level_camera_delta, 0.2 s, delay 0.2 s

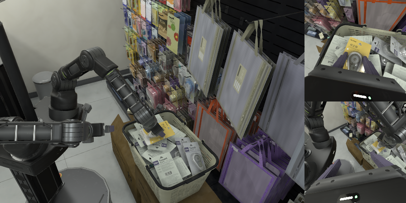R -220 695 720, 8 67 74, 100 -9 -2, 110. L 39 887 913, 29 82 49, 58 26 -77, 57. Camera 1843, 0 61 79, 100 -1 0

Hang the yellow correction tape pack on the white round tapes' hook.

R500500500500500500500 L501462500500500500494
